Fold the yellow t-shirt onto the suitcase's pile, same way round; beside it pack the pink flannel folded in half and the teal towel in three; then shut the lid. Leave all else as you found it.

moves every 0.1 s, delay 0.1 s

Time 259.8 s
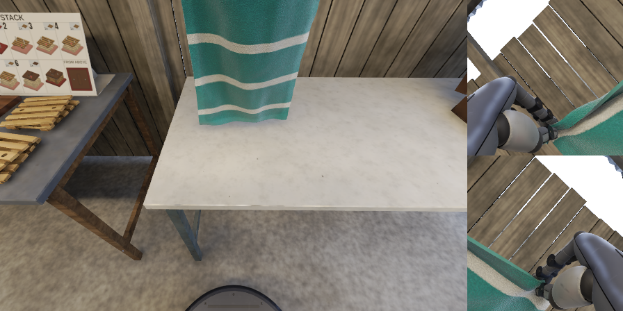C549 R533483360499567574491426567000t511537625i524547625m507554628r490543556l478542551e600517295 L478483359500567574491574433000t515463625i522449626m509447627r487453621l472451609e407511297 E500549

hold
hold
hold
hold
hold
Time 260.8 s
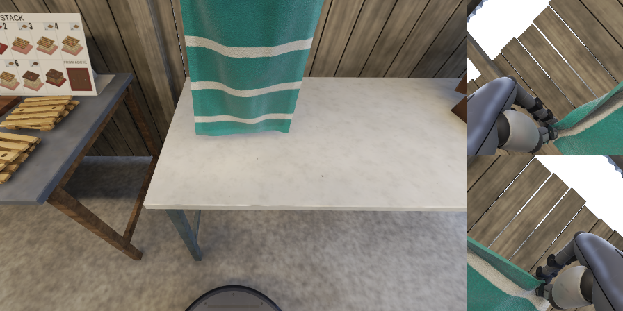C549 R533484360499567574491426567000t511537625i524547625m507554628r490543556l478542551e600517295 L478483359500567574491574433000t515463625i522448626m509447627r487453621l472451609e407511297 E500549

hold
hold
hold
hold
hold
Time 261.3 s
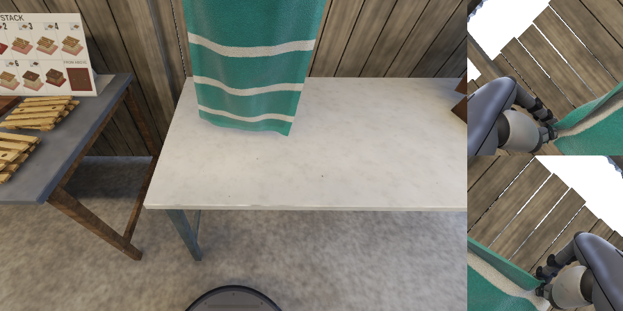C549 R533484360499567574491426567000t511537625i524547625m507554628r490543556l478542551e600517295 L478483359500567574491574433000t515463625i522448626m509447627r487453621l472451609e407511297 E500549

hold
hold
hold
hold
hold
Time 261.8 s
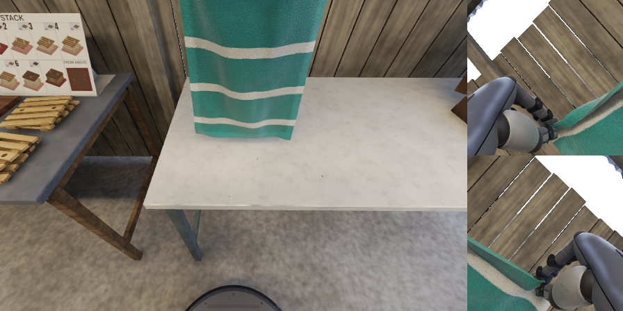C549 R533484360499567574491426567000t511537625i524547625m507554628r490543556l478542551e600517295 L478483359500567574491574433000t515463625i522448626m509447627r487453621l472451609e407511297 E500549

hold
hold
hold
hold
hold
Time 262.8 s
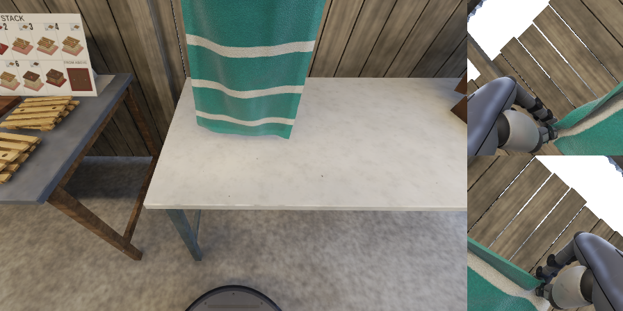C549 R531483364499567574491426567000t511537625i524547625m507554628r490543556l478542551e598517298 L477483363500567574491574433000t515463625i522448626m509447627r487453621l472451609e407513298 E500549

R495500523 L494500523
R495500524 L493499523
R494501525 L493500525
R494501527 L493501528e504503504
R495501529 L494501529e505502504
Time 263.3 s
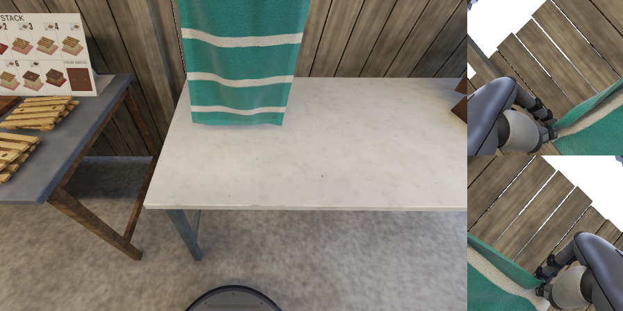C549 R528484378499567574491426567000t511537625i524547625m507554628r490543556l478542551e591518302 L473484377500567574491574433000t515463625i522448626m509447627r487453621l472451609e409515300 E500549

R496501529 L495501528e507503505
R496501529 L496501529e509503506
R496501529 L496501530
R497501529 L496502529
R498501529 L497502529
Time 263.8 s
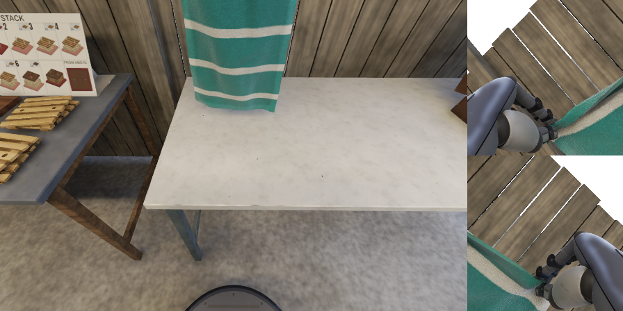C549 R526485395499567574491426567000t511537625i524547625m507554628r490543556l478542551e582519306 L470485395500567574491574433000t515463625i522448626m509447627r487453621l472451609e415517304 E500549

R499502528500500500500e484498504 L499502528
R500503527 L499503527500499500500
R501505526500500500500 L500506526
R500508525499500500500 L500508525500500500500
R500510524 L500510524499500500500
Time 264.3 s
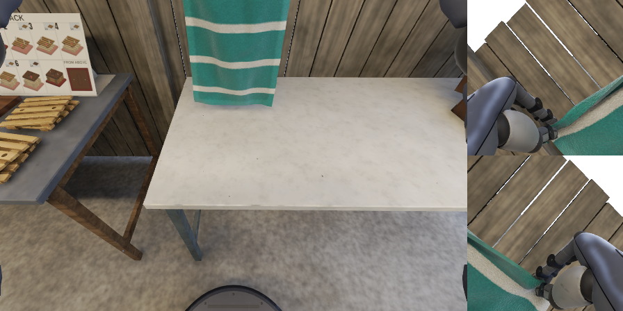C549 R525487410499568573490427568000t511537625i524547625m507554628r490543556l478542551e572518309 L470487410499568573492573432000t515463625i522448626m509447627r487453621l472451609e424518307 E500549

R500511522 L499511523
R500512520500500500500 L500512521
R500511519499500500500 L500511519499500500500
R500510517 L500510517
R500509514 L500509514
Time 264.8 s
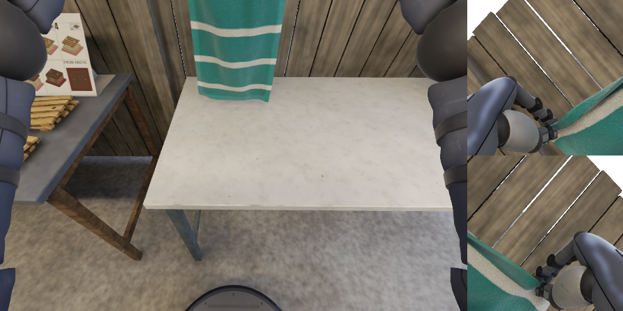C549 R525493420499569572490428569000t511537625i524547625m507554628r490543556l478542551e563520311 L470493420499570572492572431000t515463625i522448626m509447627r487453621l472451609e433519310 E500549

R500505508 L500505508
hold
R500499499
hold
hold
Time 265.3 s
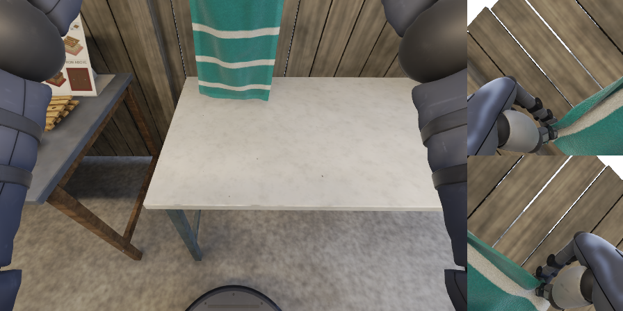C549 R525495424499569572490428569000t511537625i524547625m507554628r490543556l478542551e562520312 L470495423499569572492572431000t515463625i522448626m509447627r487453621l472451609e436520310 E500549

hold
R501505497499500500500 L500506497499500500500
R501511493 L500511494e484505500
R501514492498500500500 L499514492499500500500
R500514492 L500514491498500500500
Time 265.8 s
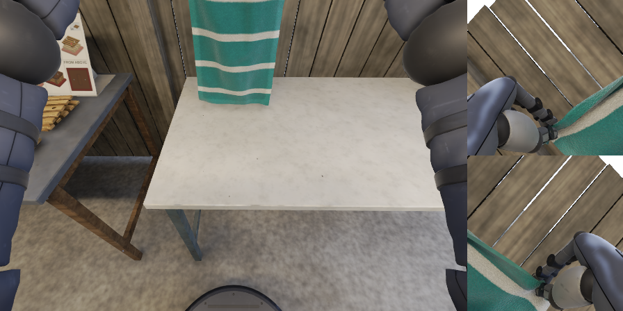C549 R525498422499570571490429570000t511537625i524547625m507554628r490543556l478542551e567523312 L470498421499570571492571430000t515463625i522448626m509447627r487453621l472451609e430522310 E500549

R499514490498500500500e517506499 L500515490
R500515489 L500515489498500500500
R501515488498500500500 L499515488498500500500
R500516487497500500500 L500515487497500500500
R500515485497500500500 L500516485497500500500
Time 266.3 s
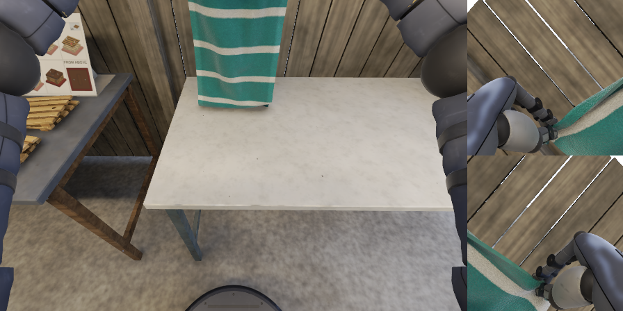C549 R525506416500572569490431572000t511537625i524547625m507554628r490543556l478542551e576528312 L470506415499572569492569428000t515463625i522449626m509447627r487453621l472451609e421527310 E500549

R500515483497500500500 L500515483497501500500
R501515481497500500500 L500515482497501500500
R500515481497500500500 L500515481497500500500
R500516481497500500500 L500515481497500500500e484505495
R500516481497500500500 L500516481497500500500e485503495
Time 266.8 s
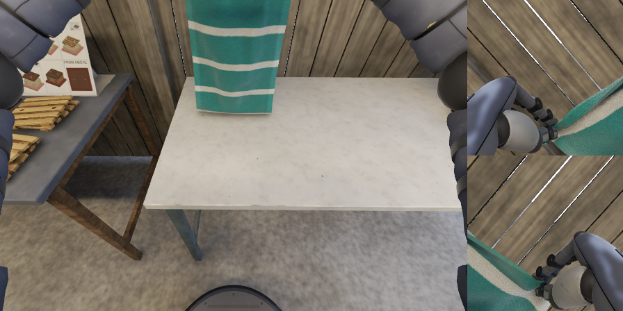C549 R525516405500576565490435575000t511537625i524547625m507554628r490543556l478542551e585533310 L470516405500576565492565424000t515463625i522449626m509447627r487453621l472451609e412531308 E500549

R500516480496500500500 L500518481496500500500
R500517480496500500500 L500518480496500500500
R501518480496500500500e513504495 L500517480496500500500
R500518480496500500500e513503494 L500517480496500500500
R500517480496500500500 L500518479496500500500
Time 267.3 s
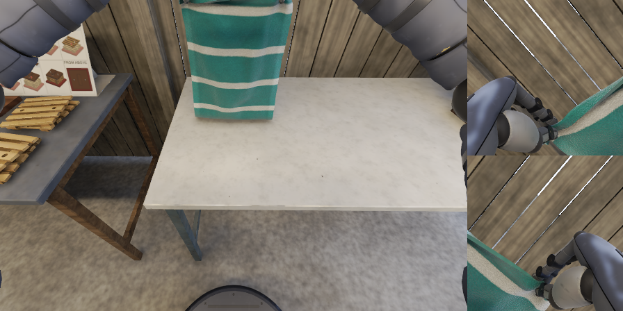C549 R526526394500580560491440579000t511537625i524547625m507554628r490543556l478542551e592536308 L470526394500580560492560420000t515463625i522449626m509447627r487453621l472451609e405534306 E500549

R500518480496500500500 L500518480496500500500
R500518479496500500500 L500518480496500501500
R501518479496500500500 L500518480496500500500
R500518480496500500500 L500518480496500500500
R500518480496500500500 L500518480496500500500e491503495
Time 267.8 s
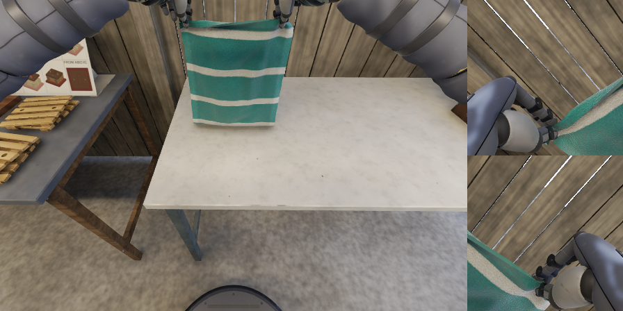C549 R526536383500584555491445583000t511537625i524547625m507554628r490543556l478542551e597540306 L470536382499584555493555417000t515463625i522449626m509447627r487453621l472451609e399538303 E500549

R500518481496500500500 L500518480496500500500e492501495
R500518481496500500500 L500517480496500500500
R500518481496500500500 L500518481496501500500
R500517481496500500500 L500518482496501500500
R500516482496500500500 L500517482496500500500
